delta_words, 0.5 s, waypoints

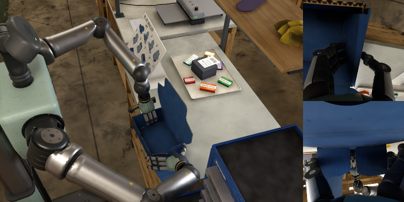R 63 1195 815, -38 48 79, -90 1 -44, 126, tips 0 -97 131, 23 102 129, 0 89 138, -23 97 134. L -22 1189 1035, 13 99 4, -38 1 92, 33, tips 0 25 144, 23 -28 146, 0 -25 146, -23 -24 147. Base. Camera 1225, 0 72 70, 100 1 0

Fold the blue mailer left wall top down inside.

R left 1 down 4 tipaway 1 tipleft 1t500504503i500500500m500499500r500498501 L right 2 up 6 away 1 tipaway 0 close 26t500491498i500507499m500510499r500511498 B500500500
